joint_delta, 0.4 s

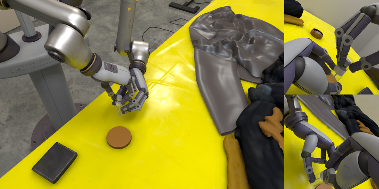R joints -32 63 54 7 45 -43, 598 148 143, 0 0 -100, 37 93 0, 14, tips 16 36 136, 24 64 138, 5 69 138, -13 62 134. L joints 13 48 122 -49 -57 69, 598 152 92, 22 -92 -32, -97 -23 -1, 27, tips 17 -30 137, 25 -74 138, 5 -72 138, -11 -31 88. Camera 1065 -52 684, -58 36 -73, 52 85 0

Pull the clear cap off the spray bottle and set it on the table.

R500499502500498500487t503529489i499482493m500488495r500500500 L500500500500500500496t500497500i500502500m500500500r500500500
